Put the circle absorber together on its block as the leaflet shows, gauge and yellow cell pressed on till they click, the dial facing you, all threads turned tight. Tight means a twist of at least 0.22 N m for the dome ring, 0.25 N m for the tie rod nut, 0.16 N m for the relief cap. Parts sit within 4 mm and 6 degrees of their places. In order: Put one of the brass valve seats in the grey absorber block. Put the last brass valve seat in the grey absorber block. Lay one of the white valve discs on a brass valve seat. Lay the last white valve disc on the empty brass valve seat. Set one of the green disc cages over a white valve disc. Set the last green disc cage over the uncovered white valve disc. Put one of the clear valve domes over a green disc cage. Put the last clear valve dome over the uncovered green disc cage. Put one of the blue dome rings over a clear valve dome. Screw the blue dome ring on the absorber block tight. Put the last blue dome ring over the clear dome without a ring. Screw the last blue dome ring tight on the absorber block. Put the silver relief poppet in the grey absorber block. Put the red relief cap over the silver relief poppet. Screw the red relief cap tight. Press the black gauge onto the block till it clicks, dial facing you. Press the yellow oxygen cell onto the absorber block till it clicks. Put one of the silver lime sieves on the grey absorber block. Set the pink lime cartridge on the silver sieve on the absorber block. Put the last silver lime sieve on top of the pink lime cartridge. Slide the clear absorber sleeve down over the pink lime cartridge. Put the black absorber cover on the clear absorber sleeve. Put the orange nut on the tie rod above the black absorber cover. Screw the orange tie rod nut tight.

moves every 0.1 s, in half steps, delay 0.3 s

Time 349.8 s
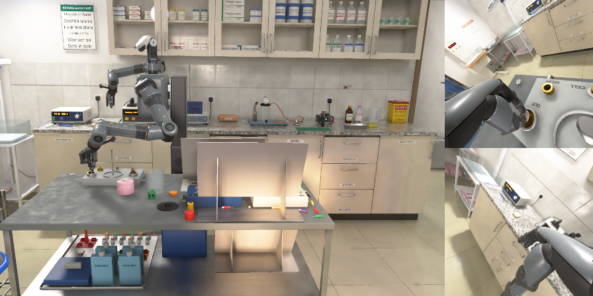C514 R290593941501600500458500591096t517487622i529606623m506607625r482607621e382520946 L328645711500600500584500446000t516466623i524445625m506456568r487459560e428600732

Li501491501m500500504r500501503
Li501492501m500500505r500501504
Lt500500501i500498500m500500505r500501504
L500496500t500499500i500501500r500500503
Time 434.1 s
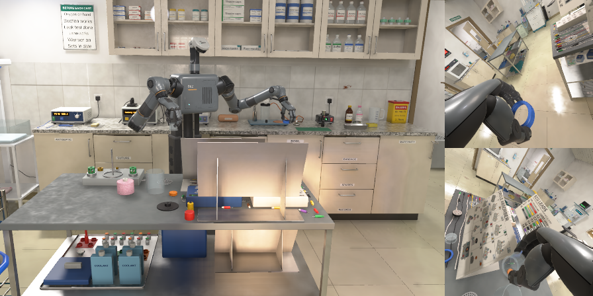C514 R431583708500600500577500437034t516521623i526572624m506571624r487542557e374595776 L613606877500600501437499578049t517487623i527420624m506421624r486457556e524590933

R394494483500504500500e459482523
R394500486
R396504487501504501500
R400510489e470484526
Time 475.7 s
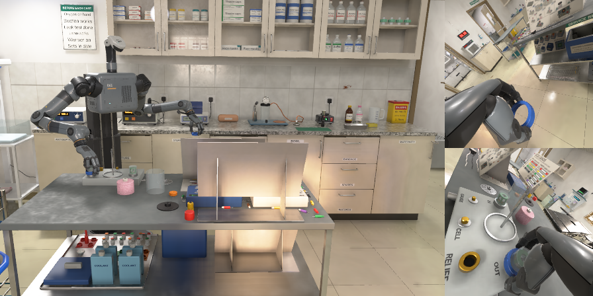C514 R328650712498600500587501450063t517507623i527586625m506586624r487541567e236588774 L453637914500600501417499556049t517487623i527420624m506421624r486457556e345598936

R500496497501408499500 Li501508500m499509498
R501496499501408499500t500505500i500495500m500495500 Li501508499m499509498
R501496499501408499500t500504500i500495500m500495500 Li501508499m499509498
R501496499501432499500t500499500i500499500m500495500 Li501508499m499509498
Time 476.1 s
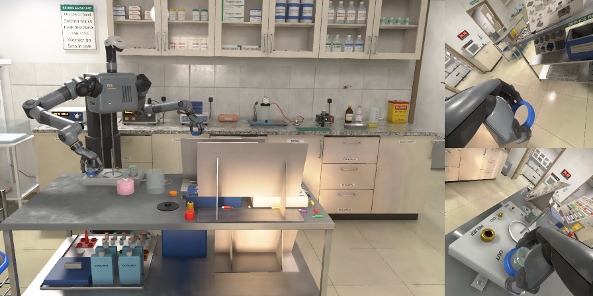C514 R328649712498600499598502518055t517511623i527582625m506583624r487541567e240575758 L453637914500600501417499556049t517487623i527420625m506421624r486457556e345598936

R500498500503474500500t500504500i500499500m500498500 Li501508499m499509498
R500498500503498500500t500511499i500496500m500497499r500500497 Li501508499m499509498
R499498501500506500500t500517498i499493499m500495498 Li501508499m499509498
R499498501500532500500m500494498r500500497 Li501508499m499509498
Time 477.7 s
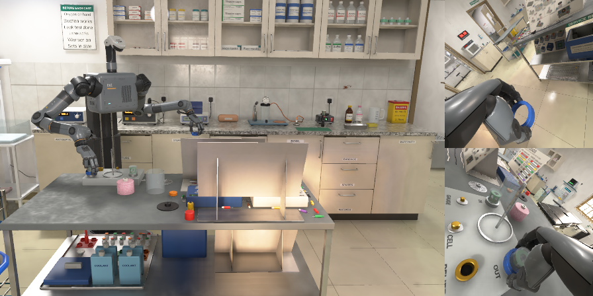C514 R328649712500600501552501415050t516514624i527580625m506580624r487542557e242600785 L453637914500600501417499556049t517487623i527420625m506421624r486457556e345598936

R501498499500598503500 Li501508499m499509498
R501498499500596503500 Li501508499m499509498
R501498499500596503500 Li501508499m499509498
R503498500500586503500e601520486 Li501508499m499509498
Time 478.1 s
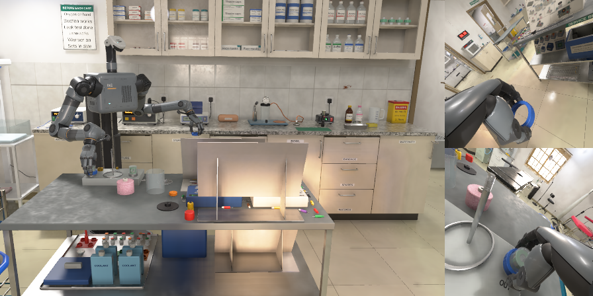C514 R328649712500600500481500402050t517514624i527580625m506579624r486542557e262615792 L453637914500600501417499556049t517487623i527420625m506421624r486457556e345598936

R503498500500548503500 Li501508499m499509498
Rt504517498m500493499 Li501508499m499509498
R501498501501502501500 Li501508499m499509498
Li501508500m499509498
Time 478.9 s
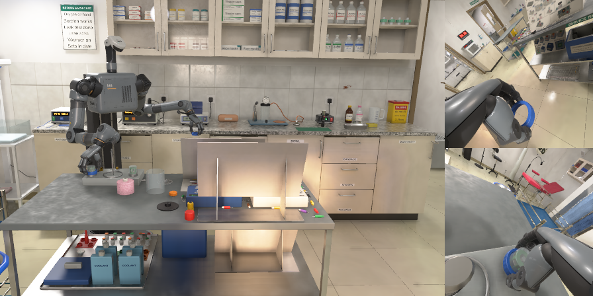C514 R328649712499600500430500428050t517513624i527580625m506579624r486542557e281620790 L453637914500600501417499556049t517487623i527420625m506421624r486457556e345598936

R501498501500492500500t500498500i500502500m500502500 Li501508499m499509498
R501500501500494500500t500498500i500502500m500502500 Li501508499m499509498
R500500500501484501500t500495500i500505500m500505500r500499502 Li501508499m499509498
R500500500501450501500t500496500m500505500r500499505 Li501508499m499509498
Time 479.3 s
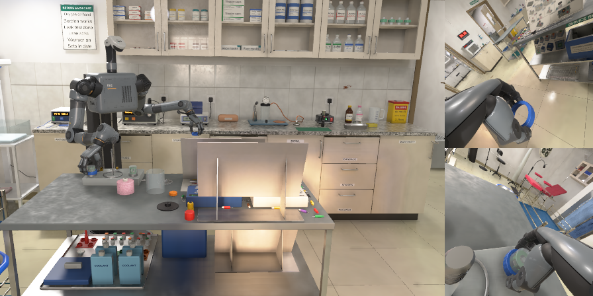C514 R329649712500600500434499425054t516511624i527581625m506582625r486542557e280619790 L453637914500600501417499556049t517487623i527420625m506421624r486457556e345598936

R499500501500420500500t500498500m500503500r500500506 Li501508499m499509498
R496500501500410497500r500499506e394466503 Li501508499m499509498
R496500501500408497500r500499505 Li501508499m499509498
R499500501500408500500r500499504 Li501508499m499509498
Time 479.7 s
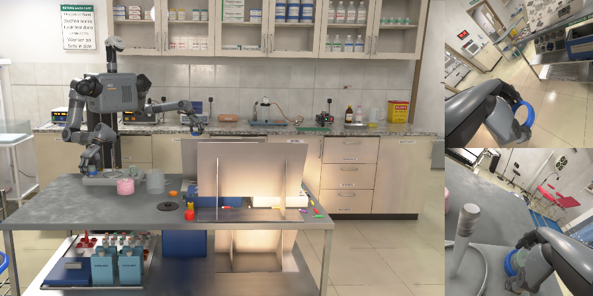C514 R329649712498600500463500407063t516507624i527586625m506586625r487541561e269617791 L453638914500600501417499556049t517487623i527420624m506421624r486457556e345598936

R501500501500408500500e410438473 Li501508499m499509498
R501500501501408499500 Li501508499m499509498
R499500499500408497500 Li501508500m499509498
R499500499500408497500 Li501508500m499509498
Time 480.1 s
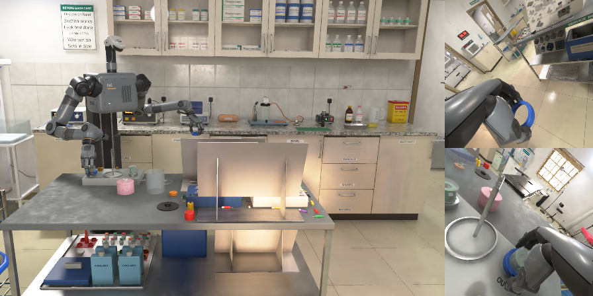C514 R329649712498600500532501405063t516507624i527586625m506586625r487540566e248606788 L453637914500600501417499556049t517487623i527420624m506421624r486457556e345598936

R497500500501410499500 Li501508499m499509498
R499498499501412499500 Li501508499m499509498
R500500497501416499500t500502500i500498500m500497500e503402414 Li501508499m499509498
R499498496501416499500t500504500i500496500m500495500e524442430 Li501508499m499509498
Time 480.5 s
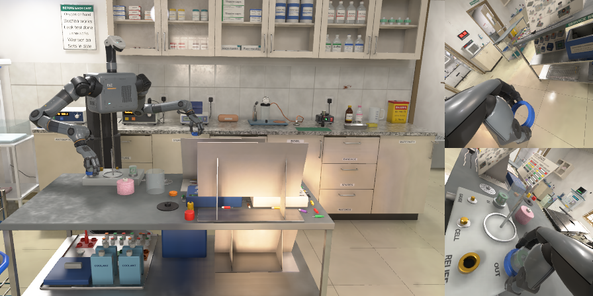C514 R328650712498600499586501449063t516507624i527586625m506586625r487540567e235586773 L453637914500600501417499556049t517487623i527420625m506421624r486457556e345598936

R500498497501414499500i500496500m500495500 Li501508499m499509498
R501496499501410499500t500504500i500496500m500495500 Li501508499m499509498
R501496499503412500500t500504500i500496500m500495500 Li501508499m499509498
R500498500503444500500i500500499m500499500 Li501508499m499509498
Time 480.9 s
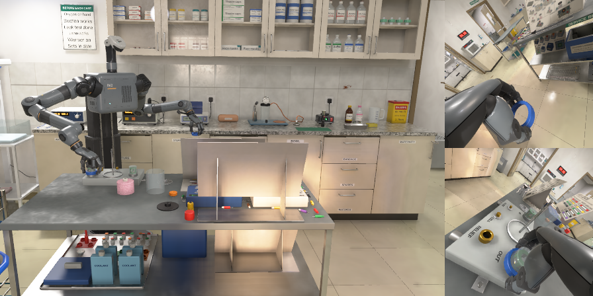C514 R328650712499600499599501511056t516510624i527583625m506582625r487540567e238572757 L453637914500600501417499556049t517487623i527420625m506421624r486457556e345598936

R500498500t500499500i500500499 Li501508499m499509498
R499498501501502499500t500505499i500497500m500497499r500500499 Li501508499m499509498
R500498503501512499500t501511499i499494500m500493499r500500497 Li501508499m499509498
R499500501500540500500t501516498i499492500m500491498 Li501508499m499509498
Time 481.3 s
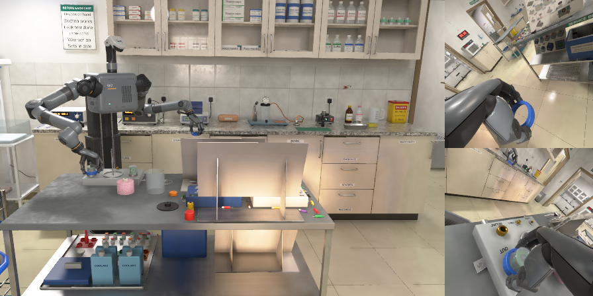C514 R328649711499600500587501550053t517512624i527582624m506581625r487540567e246575752 L453637914500600501417499556049t517487623i527420624m506421624r486457556e345598936

R500500500500570503500m500492498r500500497 Li501508499m499509498
R499500501499582501500t502517498i499491499m500491498r500500497 Li501508500m499509498
R499500501499582499500t502516498r500500497e461482535 Li501508500m499509498
R499498501500558497500r500500497 Li501508499m499509498
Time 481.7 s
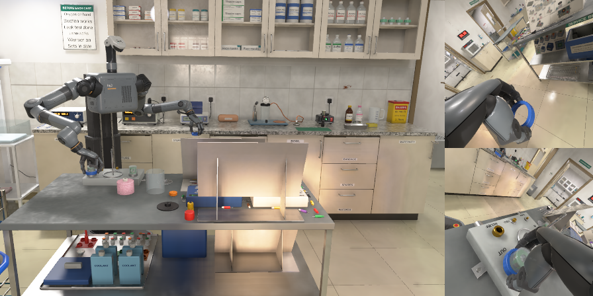C514 R328649711499600500598501522050t516514623i527580625m506579624r487541564e241572755 L453637914500600501417499556049t517487623i527420624m506421624r486457556e345598936

R501498501r500500497 Li501508499m499509498
R501500501500504500500 Li501508499m499509498
Rr500501498 Li501508499m499509498
Li501508499m499509498
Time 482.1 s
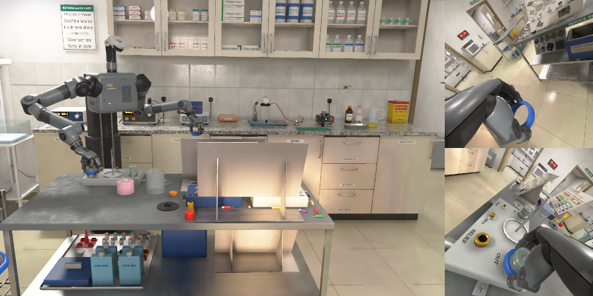C514 R328649712500600500598500481050t516514623i527580625m506579625r487541560e235571761 L453637914500600501417499556049t517487623i527420625m506421624r486457556e345598936

Li501508499m499509498
Rt502511499i500495500m500494499 Li501508499m499509498
Rt500502500i500499500m500499500 Li501508499m499509498
Rt500499500i500501500m500501500 Li501508499m499509498
Rt500499500i500501500m500501500 Li501508499m499509498
Rt500498500i500502500m500502500 Li501508499m499509498
Rt500498500i500503500m500503500 Li501508499m499509498
Rt501495500i500505500m500506500r500499503 Li501508499m499509498
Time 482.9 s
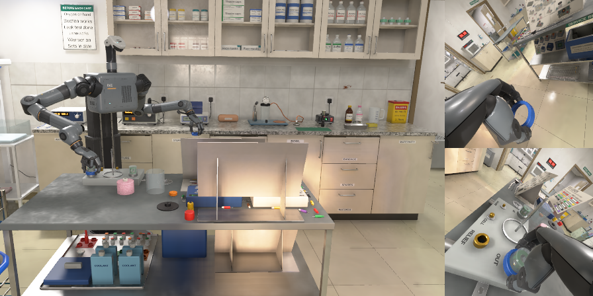C514 R328649712500600500598500481054t516511624i527581625m506581625r487542558e235571761 L453637914500600501417499556049t517487623i527420624m506421624r486457556e345598936

Rt501496500r500499505 Li501508500m499509498
Rt501498500m500503500r500499506 Li501508500m499509498
Rr500500505 Li501508499m499509498
Rr500500504 Li501508499m499509498
Li501508499m499509498
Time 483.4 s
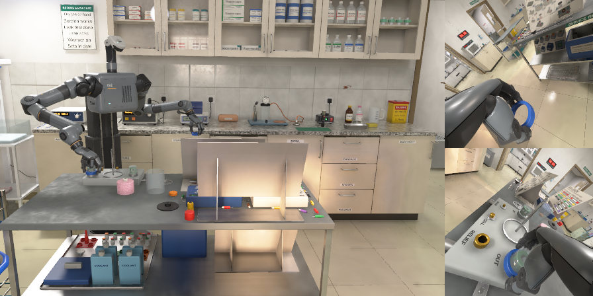C514 R328649712500600500598500481063t516507624i527586625m506586625r487540562e235571761 L453637914500600501417499556049t517487623i527420625m506421624r486457556e345598936

Li501508499m499509498
Li501508499m499509498
Li501508499m499509498
Li501508499m499509498
Re500534520 Li501508499m499509498
R500498500e504566538 Li501508499m499509498
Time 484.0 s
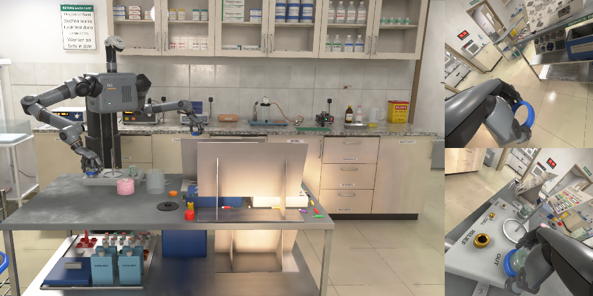C514 R328649712500600500598500481063t517507624i527586625m506587625r487540566e235571761 L453637914500600501417499556049t517487623i527420624m506421624r486457556e345598936

Re509574544 Li501508499m499509498
Re516572543 Li501508499m499509498
R501500499e525572543 Li501508499m499509498
R501500499499500501500e531568543 Li501508499m499509498
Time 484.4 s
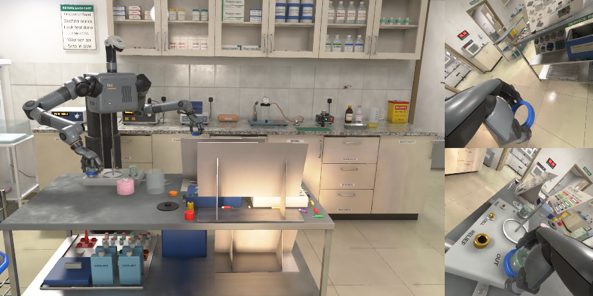C514 R328649712500600500598500481063t517507624i527586625m506587625r487540566e236582767 L453637914500600501417499556049t517487623i527420624m506421624r486457556e345598936

Re536566543 Li501508500m499509498
Re543564542 Li501508500m499509498
Re549558539 Li501508499m499509498
R500500497e555554539 Li501508499m499509498
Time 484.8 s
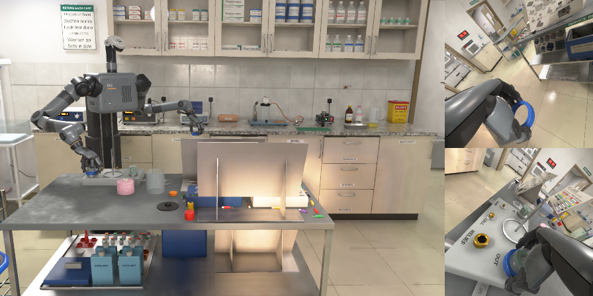C514 R328649712499600500598500481063t517507624i527586625m506587625r487540566e242597777 L453637914500600501417499556049t517487623i527420624m506421624r486457556e345598936

Re560550536 Li501508499m499509498
R500500500e555542530 Li501508499m499509498
Re531522517 Li501508499m499509498
Li501508499m499509498
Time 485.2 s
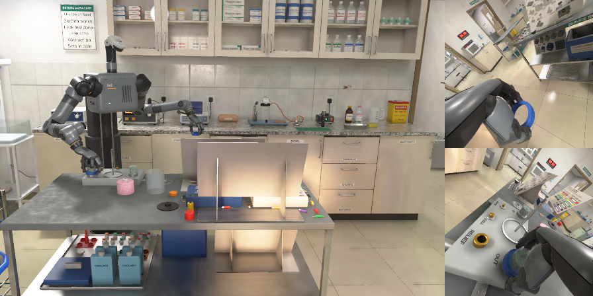C514 R328649712500600500598500481063t517507624i527586625m506587625r487540566e254609786 L453637914500600501417499556049t517487623i527420625m506421624r486457556e345598936

Li501508499m499509498
Li501508499m499509498
Li501508499m499509498
Li501508499m499509498
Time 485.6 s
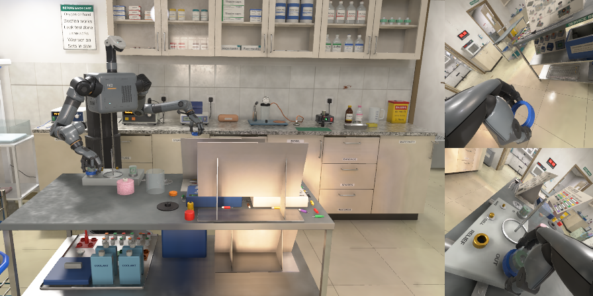C514 R328649712499600500598501481063t517507624i527586625m506587625r487540566e258612788 L453637914500600501417499556049t517487623i527420624m506421624r486457556e345598936

R500500500500496500500 Li501508499m499509498
R500500500500494500500 Li501508499m499509498
R500500500500494500500 Li501508499m499509498
R500500500500494500500 Li501508500m499509498
R500500500500494500500 Li501508500m499509498
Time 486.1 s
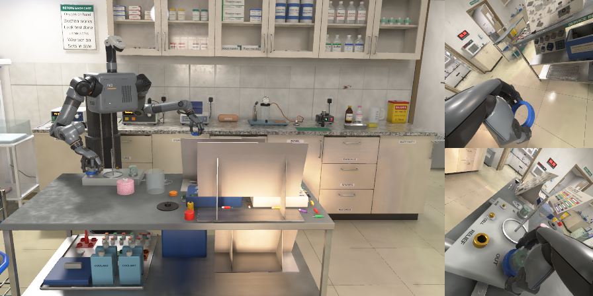C514 R328649712499600500599501483063t517507624i527586625m506587625r487540566e258612787 L453637914500600501417499556049t517487623i527420624m506421624r486457556e345598936

R500500500500478500500 Li501508499m499509498
R499500501500442500500 Li501508499m499509498
R499500499500414500500e505470419 Li501508499m499509498
R500500497500404500500 Li501508499m499509498
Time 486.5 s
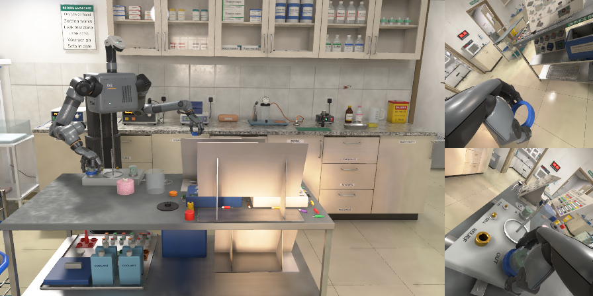C514 R328649712499600500599501489063t517507624i527586625m506587625r487540566e258611785 L453637914500600501417499556049t517487623i527420625m506421624r486457556e345598936

R500500497501400501500t500505500i500495500m500495500 Li501508499m499509498
R500498500501400501500 Li501508499m499509498
R503496500501400499500t500505500i500495500m500495500e527442410 Li501508499m499509498
R503498500501400499500t500504500i500495500m500495500e520418403 Li501508499m499509498
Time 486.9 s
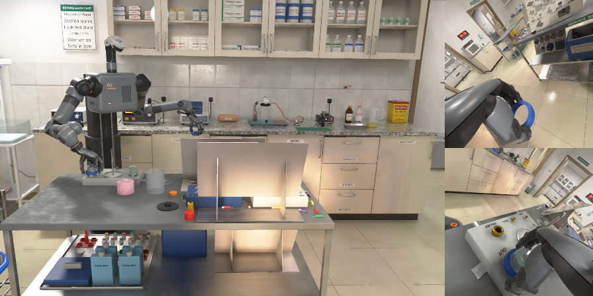C514 R328650712499600499586501551063t517507624i527586625m506586625r487540566e260604766 L453637914500600501417499556049t517487623i527420625m506421624r486457556e345598936

R497500500501418501500t500499500i500495500m500495500e518422421 Li501508499m499509498
R496500499i500499500m500495500 Li501508499m499509498
Rt500504500i500498500m500498499 Li501508499m499509498
R497500500500506500500t501511499i500495499m500495498r500500498 Li501508499m499509498
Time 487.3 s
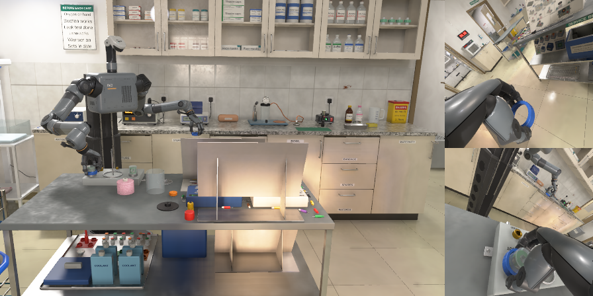C514 R329649712500600499536501593053t517511624i527581625m506581625r487540566e265593751 L453637914500600501417499556049t517487623i527420624m506421624r486457556e345598936

R499500499500524500500t501517498i499492499m500493498r500500497 Li501508499m499509498
R499500499500562500500m500492498 Li501508500m499509498
R497500500500592500500t502516498i499491499m500490498r500500497 Li501507500m499509498
R497500500500604500500i499490499r500500497 Li501508499m499509498
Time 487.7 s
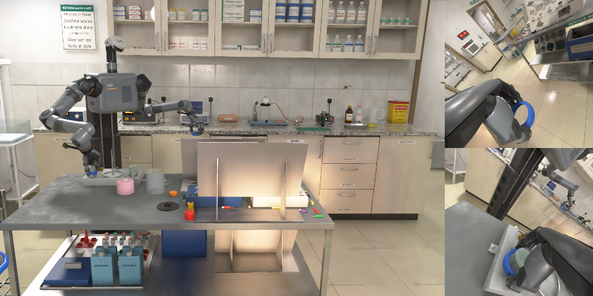C514 R328649712499600500523500597051t516513623i527580625m506579625r487540565e265588747 L453637914500600501417499556049t517487623i527420624m506421624r486457556e345598936

R497500500500608500500 Li501508499m499509498
R499500501500608500500r500500497 Li501508499m499509498
R499500501499608499500 Li501508499m499509498
R497500503499606499500 Li501508499m499509498
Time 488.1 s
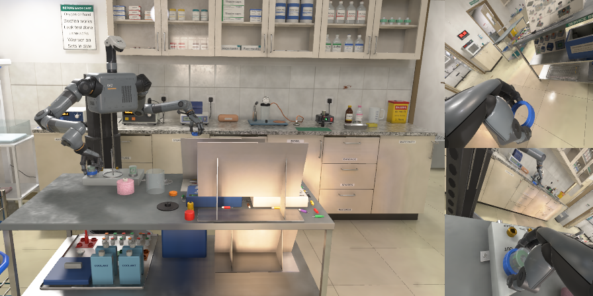C514 R328649712499600500578501563050t516513623i527580624m506579624r487540561e251591759 L453637914500600501417499556049t517487623i527420625m506421624r486457556e345598936

R497500503499606499500t503516498i499491499m500491498r500501498 Li501508499m499509498
R499500501499606499500e503554595 Li501508499m499509498
R499500501499608499500 Li501508499m499509498
R499500501499608499500r500501499 Li501508499m499509498
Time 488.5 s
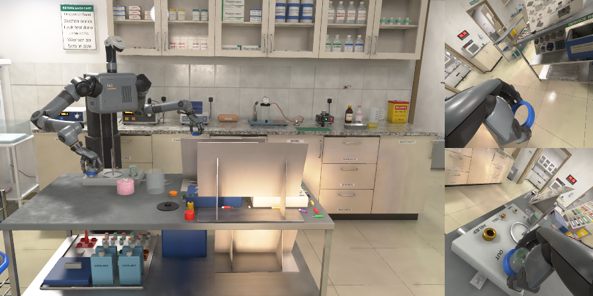C514 R328650712498600500599502488050t515513623i527580624m506579625r487540559e241595775 L453637914500600501417499556049t517487623i527420624m506421624r486457556e345598936

R499500501499608499500 Li501508499m499509498
R499498501500606500500 Lt502483498i501508499m499509498
R499500501500606500500 Li501508499m499509498
R501500501500608500500e595536517 Li501508500m499509498
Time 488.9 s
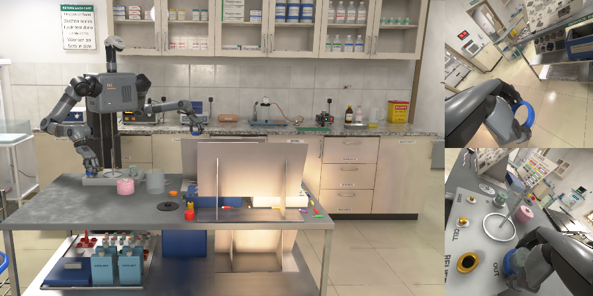C514 R328650712499600500561501421050t516513623i527580624m506579624r487542557e253611795 L453637914500600501417499556049t517487623i527420624m506421624r486457556e345598936

R501498501499590501500e561518485 Li501508500m499509498
R501498501499550501500 Li501508499m499509498
Li501508499m499509498
R501498501499504499500 L500500503i501508499m499508498
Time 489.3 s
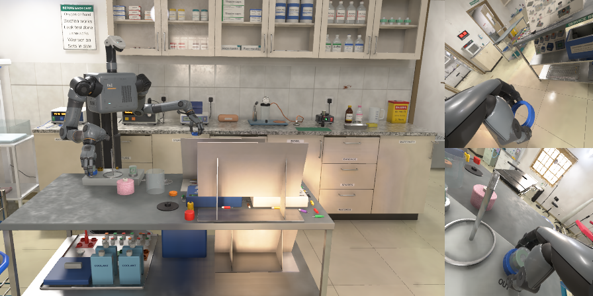C514 R328650712499600501488501401050t516513623i527580624m506579624r487542557e271619799 L453637914500600501417499556050t517487623i527420625m506421624r486457556e345598936

Lt501483498i501508499m499508498
Li501508499m499509498
Rt502510499i500495499m500494499 Li501508499m499509498
R501498501499498499500t500502500i500499500m500499500 Li501508499m499508498
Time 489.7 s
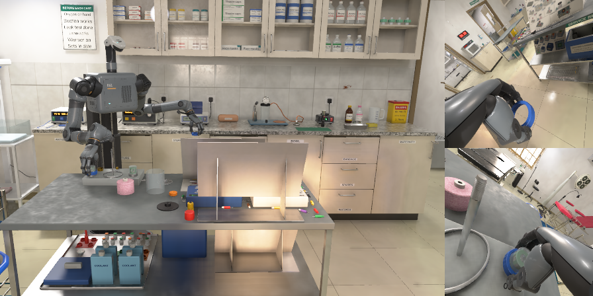C514 R328650712499600500475500403050t516513623i527580624m506579625r487542557e273619799 L453637914500600501417499556049t517487623i527420625m506421624r486457556e345598936

R499498501499496499500t500499500i500501500m500501500 L501500499i501508499m499508498
R499498501501496499500t500498500i500501500m500501500 Li501508499m499508498
R500500500501496499500t500498500i500501500m500501500 Li501508500m499508499
R500500500499494499500t500497500i500502500m500502500 Li501508500m499508499
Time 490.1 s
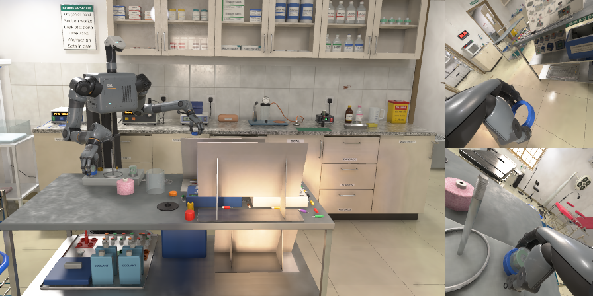C514 R328650712499600500477500403052t516513623i527581624m506580625r487542557e272619799 L453637914500600501417499556049t517487623i527420624m506421624r486457556e345598936

R497498500499480499500t501495500i500505500m500506500r500499503e469492497 Li501508499m499509498
R497498500500444500500t501496500r500499505 Li501508499m499509498
R497500500500414500500t501498500i500502500r500498506 Lt500484498i501508499m499509498
R496500499500402500500m500501500r500499506 Li501508499m499509498
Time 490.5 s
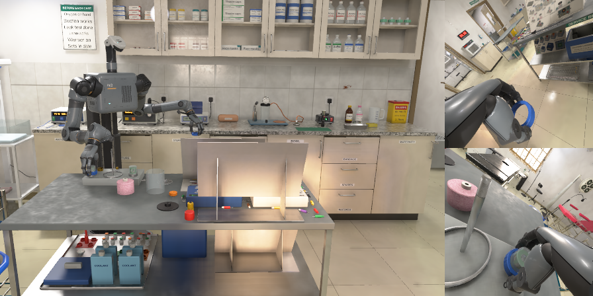C514 R329650712499600500486500401058t516509623i527584625m506584625r487542558e269618799 L453637914500600501417499556050t517487623i527420625m506421625r486457556e345598936

R497500497500402497500m500499500e402434448 Li501508499m499509498
R499498499500400497500r500500503 Lt501484498i501508499m499509498
R499498499501402499500 Li501508499m499509498
R499498499501402499500e450404406 Li501508499m499509498
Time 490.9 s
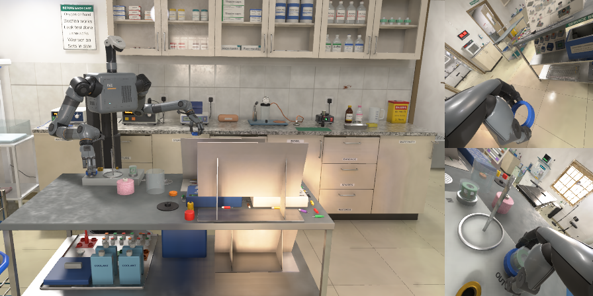C514 R328650712498600500545501411063t517507623i527586625m506587625r487540564e254611795 L453637914500600501417499556049t516487623i527420625m506421624r486457556e345598936

R500496497501402499500e477414408 Li501508499m499509498
R500496497501402499500 Li501508500m499509498
R500496497501402499500e531466425 Li501507500m499509498
R500496497501400499500 Li501508499m499509498
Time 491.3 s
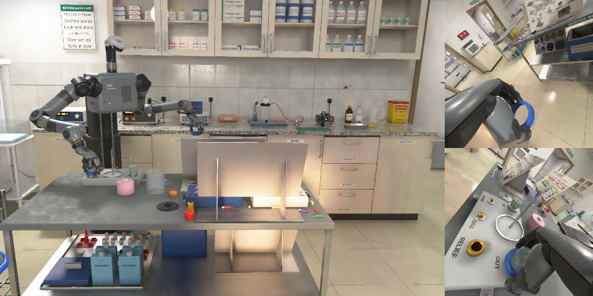C514 R328650712498600500594502467063t517507623i527586625m506586625r487540566e238592777 L453637914500600501417499556049t516487623i527420624m506421624r486457556e345598936

R501498499503400497500t500505500i500495500m500495500 Lt502484498i501508499m499509498
R501498496501400499500t500506500 Li501508499m499509498
R501498496501402501500i499495500m500495500 Li501508499m499509498
R501498499501400501500t500505500i500495500m500495500 Li501508499m499509498
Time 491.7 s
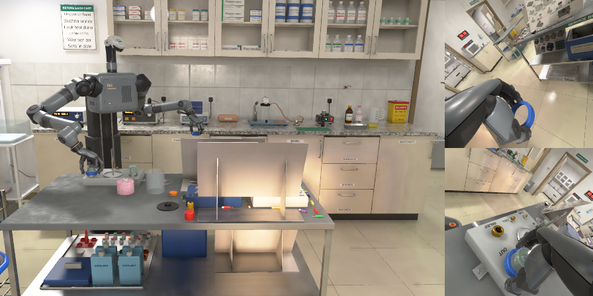C514 R328650712499600499587501549061t517508623i527585625m506585625r487540566e246583757 L453637914500600501417499556049t516487623i527420625m506421624r486457556e345598936

R500498500501418501500t500499500i500499500m500499499 Li501508499m499509498
R500498500501458501500t500505500i500498500m500498499 Li501508499m499509498
R500498500500492500500t500511499i500495500m500496499r500500497 Li501508499m499509498
R499498499500506500500t501517498i499493499m500493499 Li501508499m499509498
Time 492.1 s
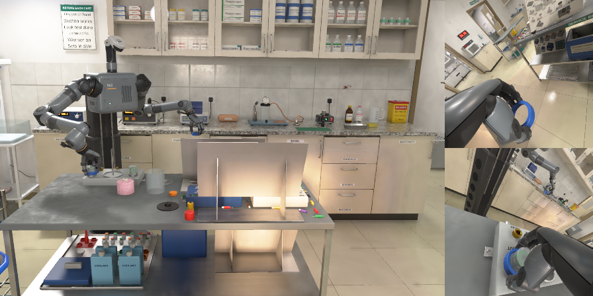C514 R328650712500600499541501591052t517512623i527581625m506580625r487540566e258583748 L453637914500600501417499556049t517487623i527420625m506421624r486457556e345598936

R499498499500522500500t501515498r500500497 Li501508500m499509498
R500498500500556500500t502516498i499491499m500491498r500500497 Li501508500m499509498
R500498503500584500500r500500497 Li501508499m499509498
R499498501500592500500r500500497 L499500501i501508499m499509498
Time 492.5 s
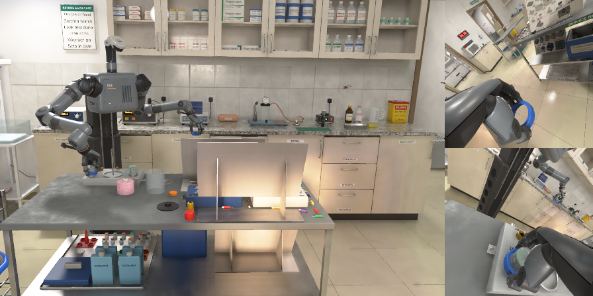C514 R328650711500600500538500592050t516515623i527581624m506580624r487540563e261584746 L453637914500600501417499556050t517487623i527420625m506421624r486457556e345598936

R499498501500594500500m500492499r500500497 Li501508499m499509498
R499498501500594500500 Li501508499m499509498
R500500500499596499500 Li501508499m499509498
R500500500499596499500r500501498 Li501508499m499509498
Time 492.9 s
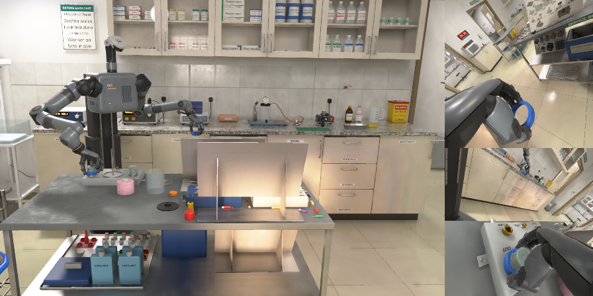C514 R328650712499600500587501549050t516514623i527580624m506580624r487540560e247583756 L453637914500600501417499556049t517487623i527420625m506421624r486457556e345598936

R499498501499596499500e467524566 Li501508499m499509498
R501500501499594499500 Li501508499m499509498
R501500501499594499500r500502499e517584589 Li501508499m499509498
R501498501499596501500 Li501508499m499509498
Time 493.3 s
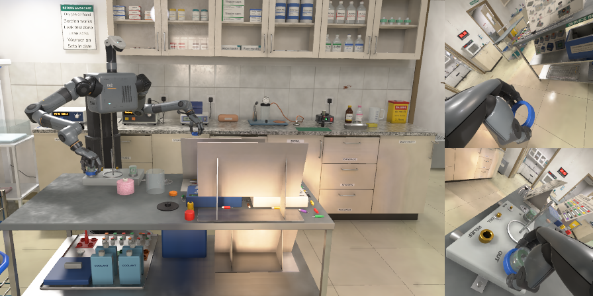C514 R328650712499600500599501487050t517514623i527580625m506580625r487541558e238583765 L453637914500600501417499556049t517487623i527420625m506421624r486457556e345598936

R500498500499596501500 Li501508500m499509498
R501498499499596501500 Li501508500m499509498
R501498499499594501500 Li501508499m499509498
R501498499499594501500 Lt501484498i501508499m499509498
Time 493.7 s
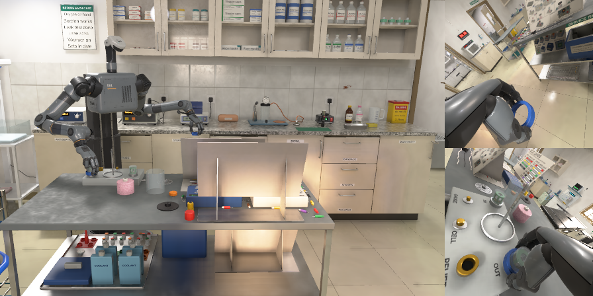C514 R328650712500600500559501419050t517514623i527580625m506580625r486543556e244603788 L453637914500600501417499556050t517487623i527420625m506421624r486457556e345598936

R501498499499596501500 Li501508499m499509498
R501498499500596503500e606536506 Li501508499m499509498
R503498500500596503500e595522480 Li501508499m499509498
R503500500501596501500e578510457 Li501508499m499509498
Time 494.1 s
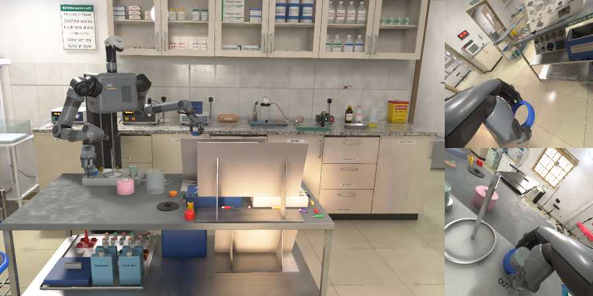C514 R328650712500600500490500401050t517514624i527580625m506579625r486543556e265617797 L453637914500600501417499556049t517487623i527420625m506421624r486457556e345598936

R500498500501580501500e561504454 Li501508499m499509498
R500498500500542503500 Li501508499m499509498
Li501508499m499509498
R500498500501502501500 Li501508499m499509498
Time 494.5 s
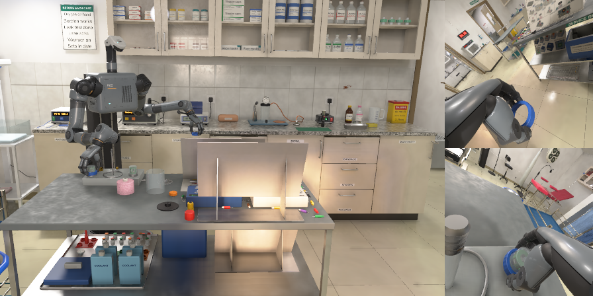C514 R328650712500600500430500429050t517513624i527579625m506579625r486543556e282620791 L453637914500600501417499556049t517487623i527420625m506421624r486457556e345598936

R500498500 Li501508500m499509498
Li501508500m499509498
Rt501510499i500495500m500496499 Li501508499m499509498
R500498500500496500500t500502500i500499500m500499500 Li501508499m499509498
